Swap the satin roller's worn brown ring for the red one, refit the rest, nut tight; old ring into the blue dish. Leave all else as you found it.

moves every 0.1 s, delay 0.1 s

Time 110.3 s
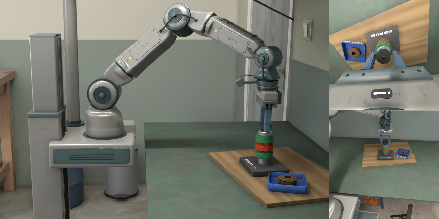C511 R580594632500600500495500600050e510508679

R498500498500454500500
R498500499500447500500
R499500500500443500500
R499500500500442500500
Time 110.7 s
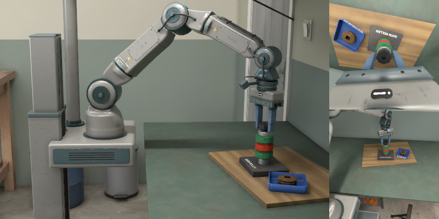C511 R580594632500600500435500576050e508506674

R499500500500442500500
R499500500500443500500
R499500500500443500500
R499500500500443500500
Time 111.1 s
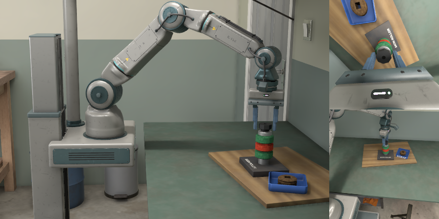C511 R580594632500600500400500504050e505505668

R499500499500442500500
R499500499500442500500
R499500499500443500500
R499500500500443500500
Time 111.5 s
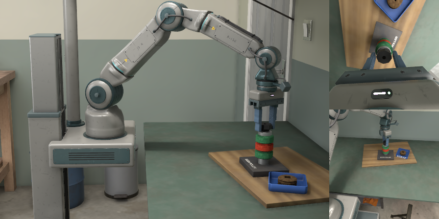C511 R580594632500600500429500429050e503504663

R499500500500443500500
R499500500500442500500
R498500500500442500500
R499500500500443500500
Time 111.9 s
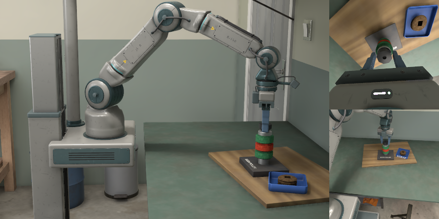C511 R580594632500600500503500400050e501504658

R499500500500443500500
R499500499500443499500
R499500499500442499500
R499500500500442500500
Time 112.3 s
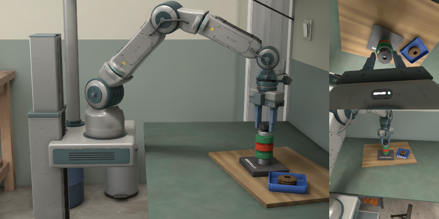C511 R580593632500600500575500434050e499505652

R499501500500443500500
R499501500500443500500
R498500499500443500500
R499499500500443499500e496508483
